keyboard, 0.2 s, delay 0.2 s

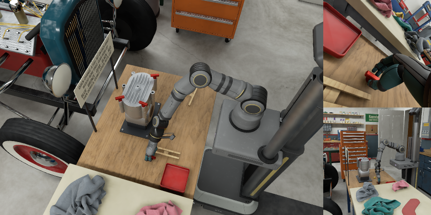R -43 1283 566, 0 100 0, -54 0 -84, 19, tips 13 23 104, 20 56 105, 5 54 106. Base. Camera 2028, 1 83 56, 100 -1 0

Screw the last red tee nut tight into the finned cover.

> x12 thumb 0 2 0 index 0 -2 0 middle 0 -1 0
